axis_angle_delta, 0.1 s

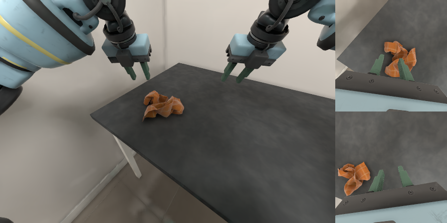R 620 -169 150, 34 7 -94, 1 -100 -7, 40. L 606 136 150, 37 -8 -93, -1 -100 8, 40. Base. Head 6 43. Camera 254 8 320, 73 7 -68, 10 -100 0

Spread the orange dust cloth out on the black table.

right position: 0.6 2.8 -0.6; rotation: -0.46 0.17 -0.87 2.3
left position: -2.0 -0.3 -0.6; rotation: 0.40 -0.63 0.67 3.0
base: 0.0 0.0 0.0
